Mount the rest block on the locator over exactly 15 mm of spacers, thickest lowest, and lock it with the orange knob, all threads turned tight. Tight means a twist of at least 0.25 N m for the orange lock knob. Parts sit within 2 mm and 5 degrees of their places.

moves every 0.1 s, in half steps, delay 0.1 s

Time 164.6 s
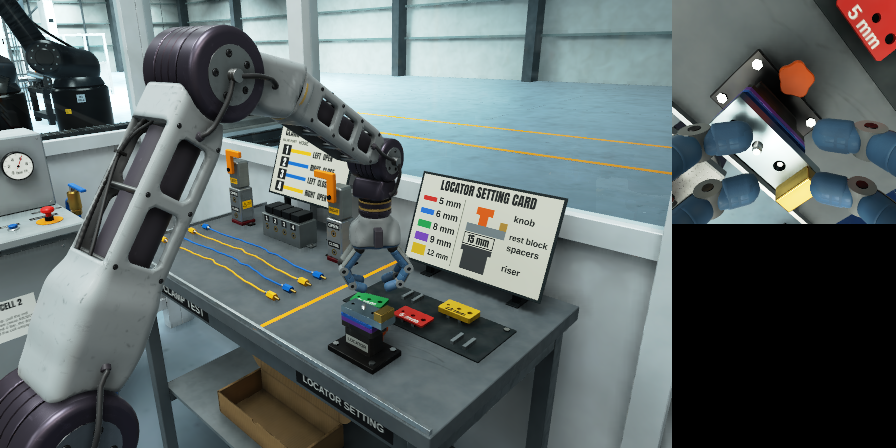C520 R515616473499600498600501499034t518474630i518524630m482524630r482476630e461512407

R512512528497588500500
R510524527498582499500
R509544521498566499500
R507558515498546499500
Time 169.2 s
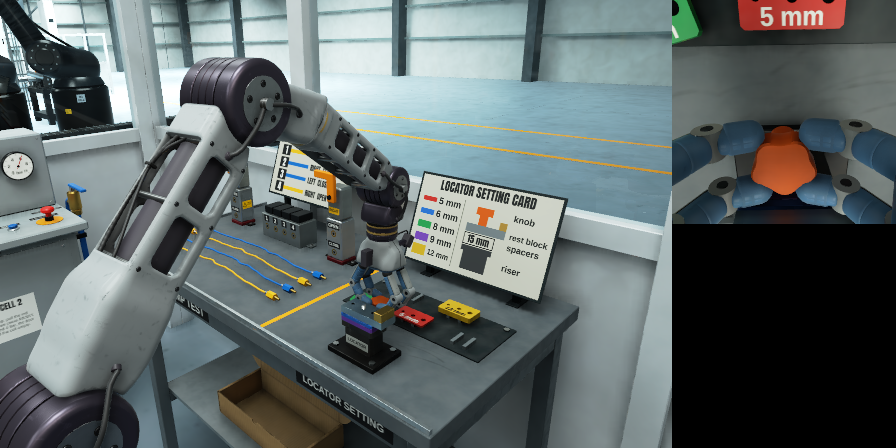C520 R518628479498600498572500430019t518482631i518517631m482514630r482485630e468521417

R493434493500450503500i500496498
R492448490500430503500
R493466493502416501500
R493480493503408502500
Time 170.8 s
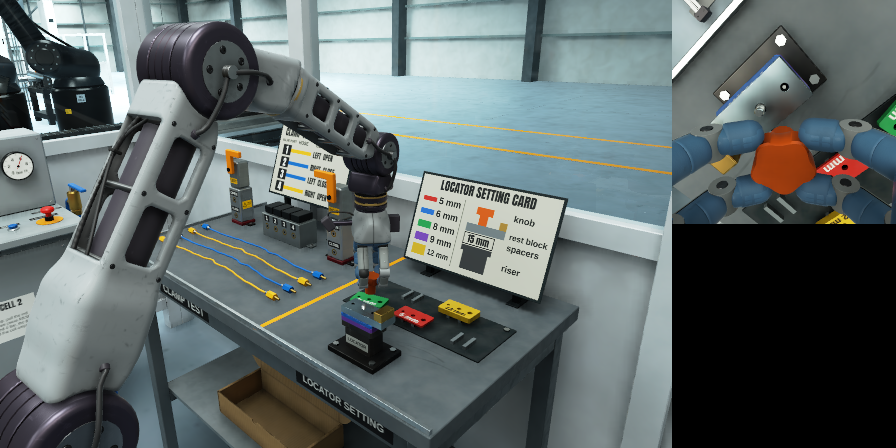C520 R513613473499600499485501599019t518481631i518516631m482514630r482485630e460511407

R494500491500404500500
R494500491500404500500
R494498491502404501500
R493498493502404501500m500498499r500503499
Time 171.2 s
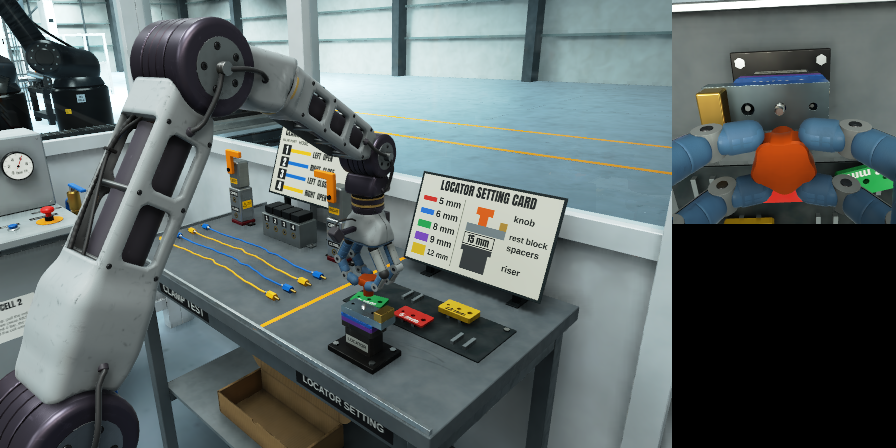C520 R511613471500600499425500566019t518481631i518516631m482515630r482485630e458510405

R493500493500404500500
R493502493500402500500
R495500494500402500500
R496500492500406500500
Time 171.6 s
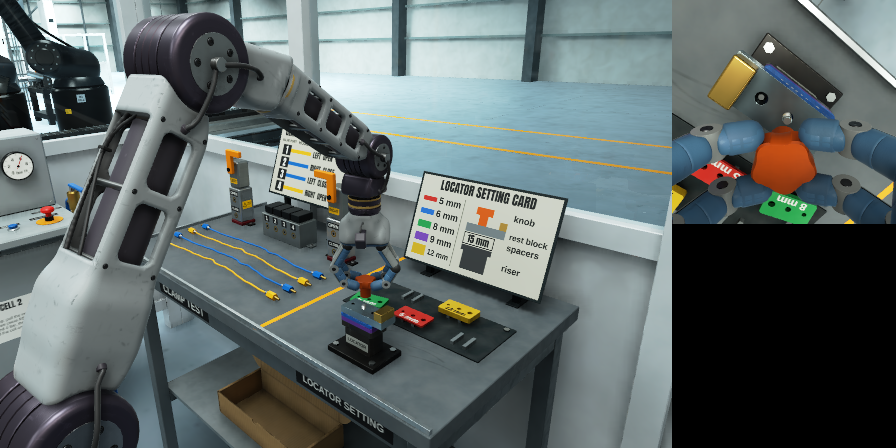C520 R510613470500600500400500502019t518481631i518516631m482515630r482485630e457509404

R496500492500414500500
R495502494500424500500
R496506495500444500500
R497510498500466500500
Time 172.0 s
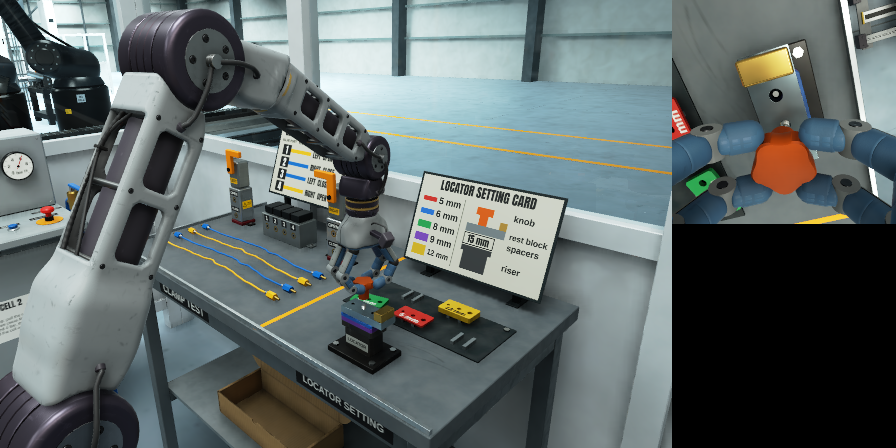C520 R509614468500600500416500446019t518481631i518516631m482515630r482485630e456508403

R498508499500484500500t500501499r500502499
hold
hold
R501502498m500499499
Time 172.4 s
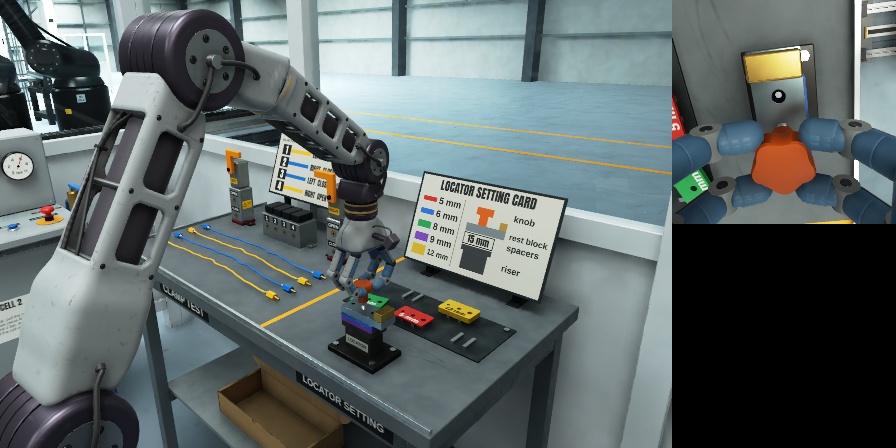C520 R509615468500600500423500437019t518481631i518516631m482514630r482485631e456508403

R501506498
R500510500m500498499r500503499
R500512500t500502499
R500510500
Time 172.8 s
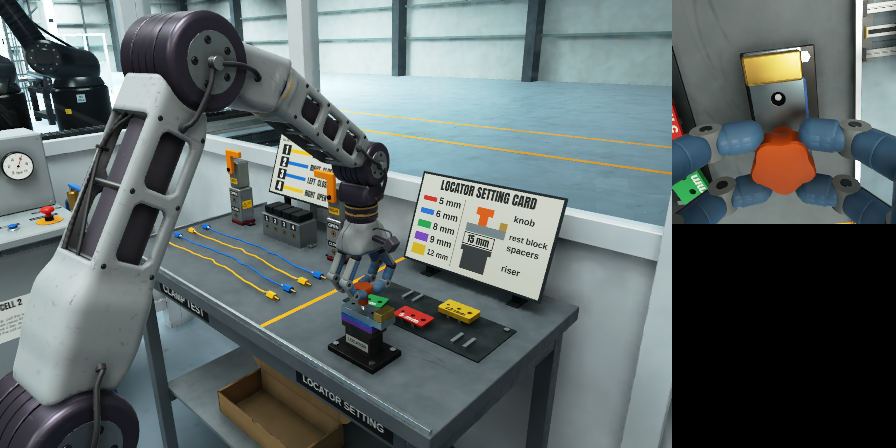C520 R509616468500600500422500437019t518481631i518516631m482514629r482485631e457508403

R500510500500506500500
R500506500500544500500
R500502500500584500500
R500502500500604500500t500503499i500496498r500502499
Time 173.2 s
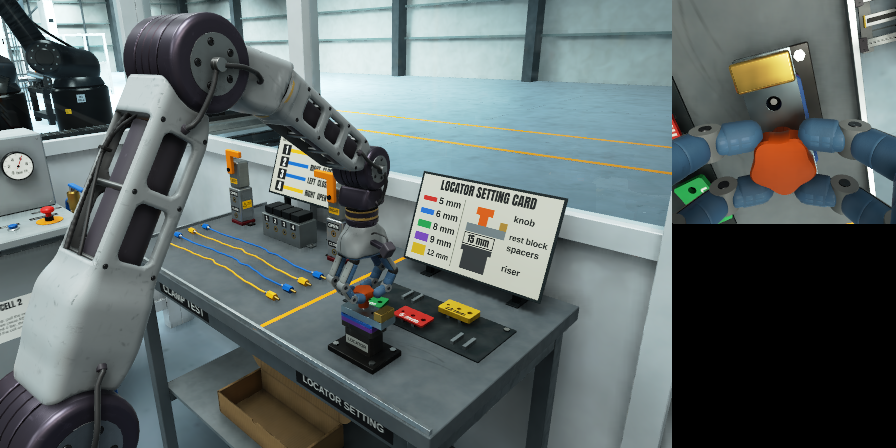C520 R509618468500600500411500454020t518481631i518516630m482513629r482486630e457509404

R500502500501608498500i500495498m500498500r500503499
R500500500501608498500t500504499
R500500500500608500500m500498499
R500502500500608500500t500503499
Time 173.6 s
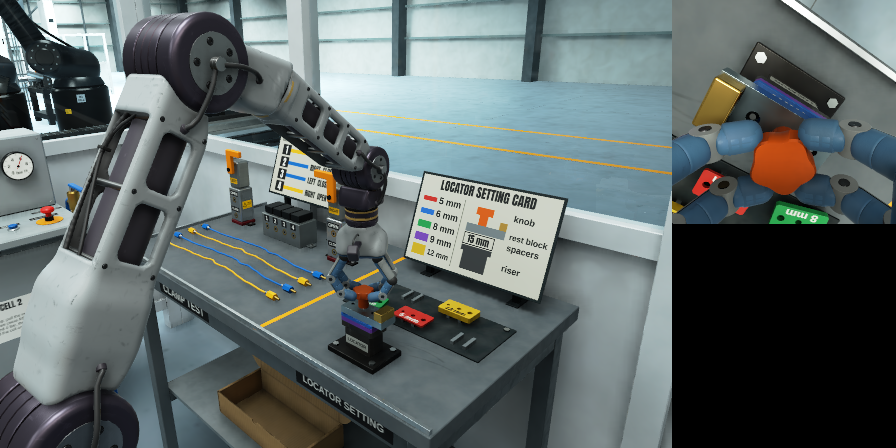C520 R509618468500600500405500530019t518481631i518516631m482513629r482486630e457509404

R500502500500608500500i500496498m500499499r500502499
R498502499500608500500t500502499r500501499
R498502499500608500500i500497498
R498502499500608500500m500499500
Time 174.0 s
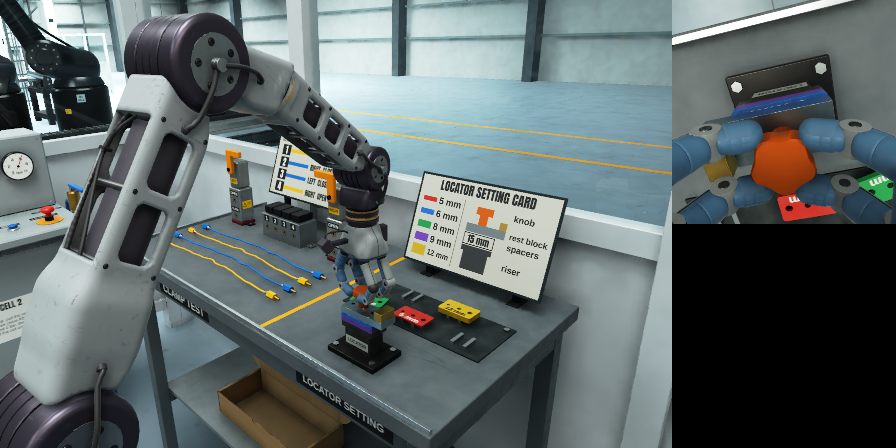C520 R509618468500600500453500588020t518481631i518516630m482514629r482486630e457509404

R498502499500608500500
R498500499500608500500t500503499i500495498m500498499r500502499
R498500499501608498500m500497499
R498502499501608498500m500497498
